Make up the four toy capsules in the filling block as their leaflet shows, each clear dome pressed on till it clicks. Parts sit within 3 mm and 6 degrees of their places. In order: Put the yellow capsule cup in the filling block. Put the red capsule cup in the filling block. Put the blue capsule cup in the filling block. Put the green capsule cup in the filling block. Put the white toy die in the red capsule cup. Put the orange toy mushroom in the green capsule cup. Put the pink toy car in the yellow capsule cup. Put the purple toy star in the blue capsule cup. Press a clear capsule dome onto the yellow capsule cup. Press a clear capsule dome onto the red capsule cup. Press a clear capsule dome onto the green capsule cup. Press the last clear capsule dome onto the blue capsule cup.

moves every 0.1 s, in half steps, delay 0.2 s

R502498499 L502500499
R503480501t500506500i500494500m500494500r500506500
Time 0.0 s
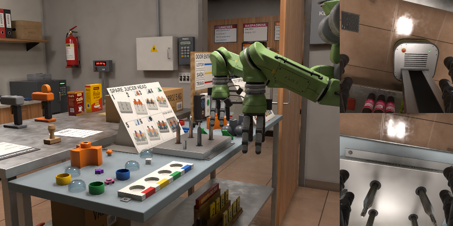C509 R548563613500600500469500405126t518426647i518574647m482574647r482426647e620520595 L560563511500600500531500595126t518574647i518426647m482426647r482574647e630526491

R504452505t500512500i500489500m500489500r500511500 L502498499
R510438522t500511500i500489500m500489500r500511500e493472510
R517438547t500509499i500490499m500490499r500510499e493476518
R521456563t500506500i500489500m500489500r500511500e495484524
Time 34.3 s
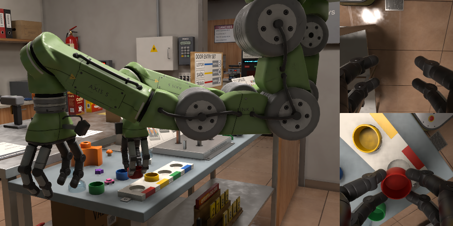C509 R473575495500600500538500407025t518479646i518520646m482521646r482479646e548528506 L441560420499600500452500412049t518532646i518468646m482468646r482532646e514525424

R508534497i502488496m502487496r502513496
R504528499i502488496m502487496r502513496
R503522501t500507498i501489496m501488496r501511497
R503514501t500503499i501495498m501495498r501505498
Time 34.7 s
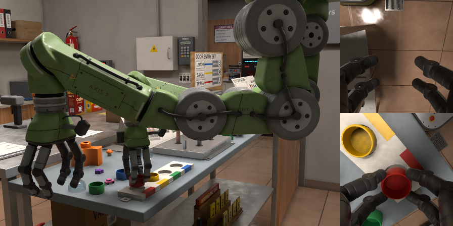C509 R474582494500600500538500407025t518479646i518520646m482521646r482479646e549533506 L441560420499600500452500412049t518532646i518468646m482468646r482532646e514525424

Rt500499500i500501500m500501500r500499500
hold
Rt500499500i500501500m500501500r500499500
Rt500498500i500502500m500502500r500498500
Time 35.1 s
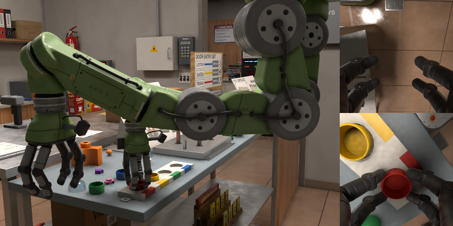C509 R474586494500600500538500407028t519478646i518522646m482522646r482478646e549534506 L441560420499600500452500412049t518532646i518468646m482468646r482532646e514525424

Rt500496500i500504500m500504500r500496500
Rt500490500i500511500m500510500r500490500
Ri500509500
Rt500495500m500506500r500494500
hold
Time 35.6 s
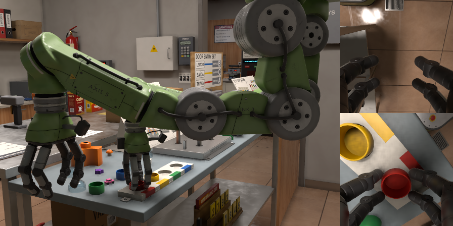C509 R474586494500600500538500407038t519473646i518527646m482527646r482473646e549534506 L441560420499600500452500412049t518532646i518468646m482468646r482532646e514525424

hold
R503482501
R501462502r500500501
R498442511500498500500
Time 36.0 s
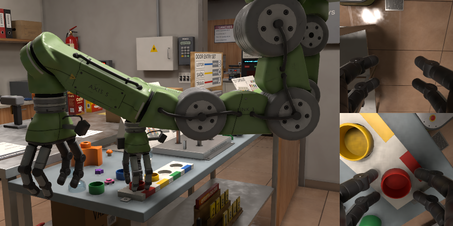C509 R474586494500600500538500407049t519468646i518533646m482532646r482467646e549534506 L441560420499600500452500412049t518532646i518468646m482468646r482532646e514525424

R492432524500494500500
R480442549500492500500
R470464571500490500500
R463482585500488500500e465466531
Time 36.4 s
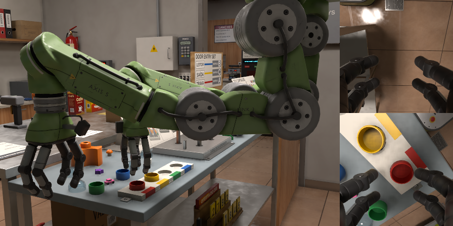C509 R473575497500600500539500408049t519468646i518533646m482533646r482467647e548529507 L441560420499600500452500412049t518532646i518468646m482468646r482532646e514525424

R463494588500488500500
R463504585500490500500
R466514578501490502500
R475524560501490502500
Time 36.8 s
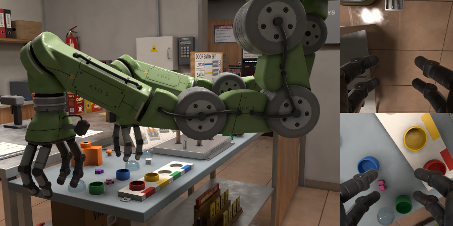C509 R464570515501600499548499412049t519468646i518533646m482533646r482467647e541522513 L441560420499600500452500412049t518532646i518468646m482468646r482532646e514525424

R485534539501492502500
R495526518
hold
hold
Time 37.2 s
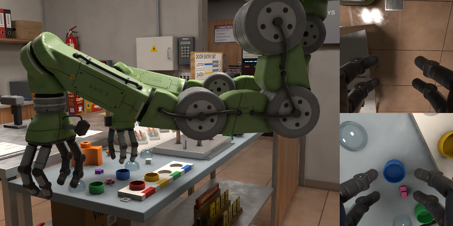C509 R459576527501600500553499415049t519468646i518533646m482533646r482467647e535521519 L441560420499600500452500412049t518532646i518468646m482468646r482532646e514525424

hold
hold
hold
R501518502
R501536502
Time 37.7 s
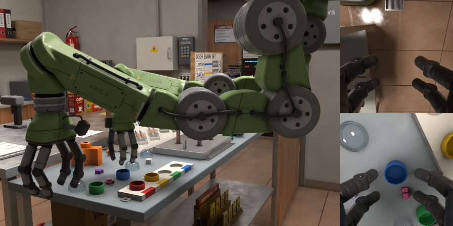C509 R459577527500600500553500415049t519468646i518533646m482533646r482467647e536522519 L441560420499600500452500412049t518532646i518468646m482468646r482532646e514525424

R502540503
R504532502t500502501i500498501m500498501r500503500
R503526501t500507501i500492501m500492501r500509500
R503520501t500511500i500488500m500488500r500513499
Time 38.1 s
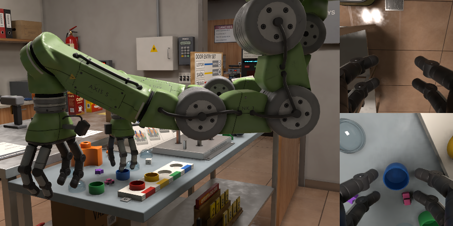C509 R459582527500600500553500415049t519468646i518533646m482533646r482467647e535525519 L441560420499600500452500412049t518532646i518468646m482468646r482532646e514525424

Rt500512500i500487500m500487500r500512500
Rt500504499i500495499m500495499r500505499
R503498501t500506498i500491497m500491497r500509497
Rt500509496i500486494m500486494r500514494
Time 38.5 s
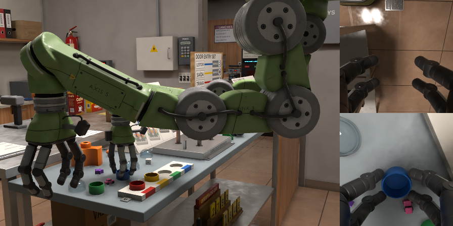C509 R459587527500600500553500415030t519478647i518523647m482523647r482478647e536527519 L441560420499600500452500412049t518532646i518468646m482468646r482532646e514525424

Rt500510497i500486495m500486495r500515495
hold
R503496501
R503480501
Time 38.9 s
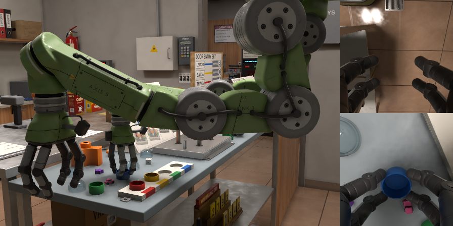C509 R459587527500600500553500415026t519479646i518521646m482521646r482479646e536527519 L441560420499600500452500412049t518532646i518468646m482468646r482532646e514525424

R504460502
R511436505
R524422510
R549430523
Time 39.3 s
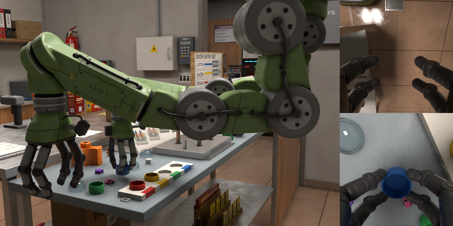C509 R459582527500600500553500415026t519479646i518521646m482521646r482479646e536526519 L441560420499600500452500412049t518532646i518468646m482468646r482532646e514525424

R573448533
R588468542
R595482544
R596494546
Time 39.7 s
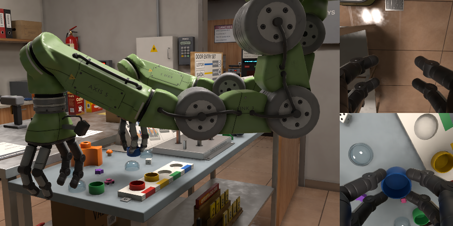C509 R470568532499600500553501415026t519479646i518521646m482521646r482479646e543522520 L441560420500600500452500412049t518532646i518468646m482468646r482532646e514525424

R595502544e569518506 Le498498501
R592512544
R587522540
R567534532
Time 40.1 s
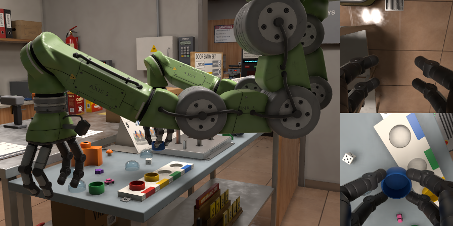C509 R489567542499600500553501415026t519479646i518521646m482521646r482479646e560525521 L441560420500600500452500412049t518532646i518468646m482468646r482532646e514525424

R545542520
R523532509
hold
R503502501
